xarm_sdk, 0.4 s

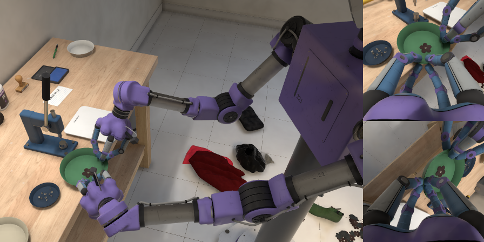R 749 -201 28, 43 25 -87, 88 -31 35, 5, tips 0 -12 178, 12 1 179, 1 12 179, -11 0 178. L 794 -80 24, 28 -83 -49, -56 -56 62, 18, tips 0 19 178, 19 1 179, 0 -18 178, -20 -1 179. Camera 681 626 1007, -19 -69 -70, -97 22 4
right.set_servo_cartesian([749.2, -201.2, 28.1, 157.8, -20.6, 79.0])
right.set_gripper_position(21)
right.move_thumb(0.0, -12.1, 178.3)
right.move_index(11.9, 0.6, 178.7)
right.move_middle(1.0, 12.4, 178.6)
right.move_ring(-11.0, -0.4, 178.0)
left.set_servo_cartesian([794.5, -79.9, 24.0, 128.4, -37.9, -7.3])
left.set_gripper_position(78)
left.move_thumb(0.0, 19.3, 178.5)
left.move_index(19.4, 0.6, 179.1)
left.move_middle(-0.2, -18.1, 177.9)
left.move_ring(-20.2, -0.6, 178.8)

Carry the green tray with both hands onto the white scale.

right.set_servo_cartesian([747.4, -204.3, 42.4, 157.8, -20.6, 79.0])
right.set_gripper_position(0)
right.move_thumb(0.0, 0.0, 171.1)
right.move_index(-6.4, -0.7, 167.7)
right.move_middle(-1.0, -4.7, 168.5)
right.move_ring(4.4, 0.4, 168.2)
left.set_servo_cartesian([793.4, -82.1, 38.4, 128.4, -37.9, -7.2])
left.set_gripper_position(75)
left.move_thumb(0.0, 18.4, 178.2)
left.move_index(17.7, 0.2, 178.2)
left.move_middle(0.1, -17.7, 177.9)
left.move_ring(-17.9, -0.3, 178.0)
